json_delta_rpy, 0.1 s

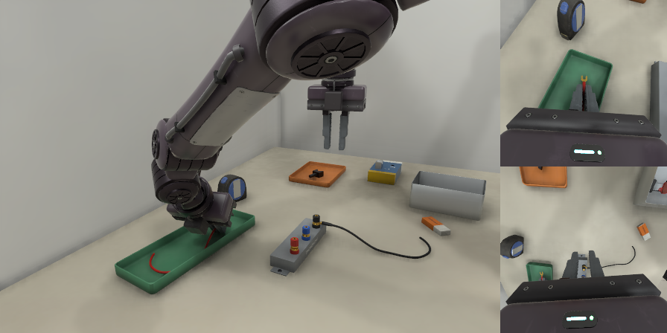R 461 -224 163, 0 0 -100, -99 -10 0, 20. L 635 -26 21, 12 -66 -74, -99 -17 0, 5. Base. Camera 261 497 358, 47 -83 -31, -88 -48 -3

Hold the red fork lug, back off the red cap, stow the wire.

{"left": {"grip": 0.16}}
